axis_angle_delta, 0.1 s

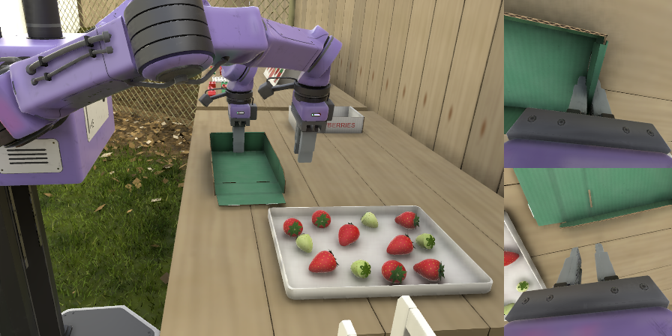R 557 -103 83, 0 17 -99, 0 99 17, 26. L 445 136 14, 0 4 -100, 1 100 4, 11. Camera 340 -865 364, 13 92 -38, 99 -13 3

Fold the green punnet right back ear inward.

right position: 0.0 0.0 -2.2; rotation: -0.13 0.98 0.16 0.1; gripper: 0.0
left position: 0.0 0.0 -0.3; rotation: 0.93 0.36 -0.02 0.7; gripper: 0.1
